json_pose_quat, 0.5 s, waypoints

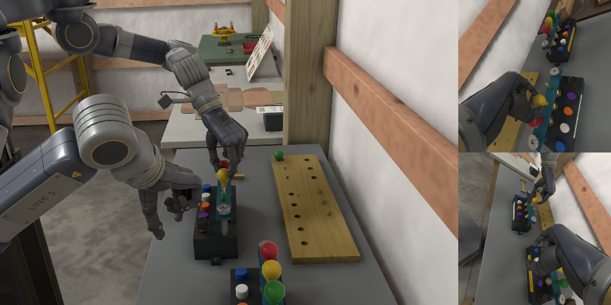R 364 -295 212, 0 0 -100, 47 88 0, 21, tips 15 22 124, 15 72 125, 6 43 74, -10 40 66, -21 39 60. L 450 -21 160, 0 0 -100, -71 71 0, 16, tips 18 -24 124, 17 -66 125, 7 -45 63, -10 -43 56, -22 -42 51. Base. Camera 482 -848 598, -2 90 -43, 100 1 -4
{"right": {"position": [0.364, -0.295, 0.212], "rotation": [0.002, -0.241, -0.971, -0.001], "gripper": 0.021, "thumb": [0.015, 0.022, 0.124], "index": [0.015, 0.072, 0.125], "middle": [0.006, 0.043, 0.074], "ring": [-0.010, 0.040, 0.066], "little": [-0.021, 0.039, 0.060]}, "left": {"position": [0.450, -0.021, 0.160], "rotation": [0.001, 0.384, -0.924, 0.001], "gripper": 0.016, "thumb": [0.018, -0.024, 0.124], "index": [0.017, -0.066, 0.125], "middle": [0.007, -0.045, 0.063], "ring": [-0.010, -0.043, 0.056], "little": [-0.022, -0.042, 0.051]}, "base": [0.000, 0.000, 0.000]}

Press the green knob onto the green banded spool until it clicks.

{"right": {"position": [0.364, -0.294, 0.213], "thumb": [0.014, 0.022, 0.124], "middle": [0.006, 0.044, 0.074], "ring": [-0.010, 0.039, 0.065], "little": [-0.021, 0.039, 0.059]}, "left": {"position": [0.450, -0.020, 0.160], "rotation": [0.000, 0.385, -0.923, -0.003], "gripper": 0.024, "thumb": [0.016, -0.020, 0.124], "index": [0.016, -0.073, 0.125], "middle": [0.007, -0.045, 0.071], "ring": [-0.010, -0.041, 0.061], "little": [-0.021, -0.039, 0.057]}}
